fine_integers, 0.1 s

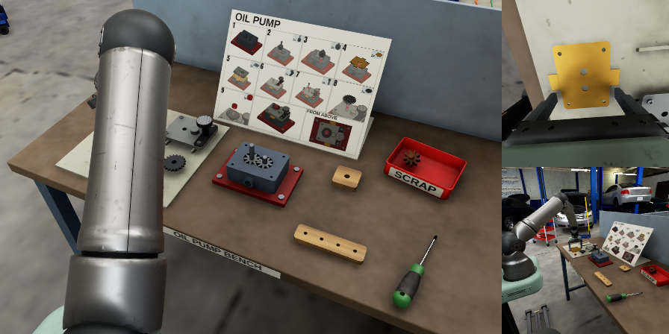R 508 375 28, 0 0 -100, 100 0 0, 110. Camera -47 -217 741, 64 31 -70, 43 -90 -1
50770,37540,2847,22177,22239,19,10999

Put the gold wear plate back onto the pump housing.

50769,37540,2247,22178,22237,25,11000
